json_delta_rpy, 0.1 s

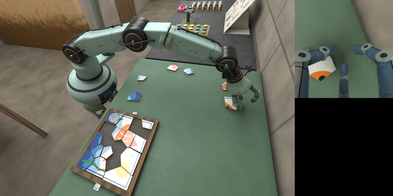R 767 235 46, 51 15 -85, 66 -71 26, 39, tips 0 -27 147, 24 14 147, -24 14 146. Base. Camera 696 -305 596, -46 46 -76, 80 58 -14

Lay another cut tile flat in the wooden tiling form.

{"arm": {"position": {"x": 0.0, "y": 0.2, "z": -1.9}}}
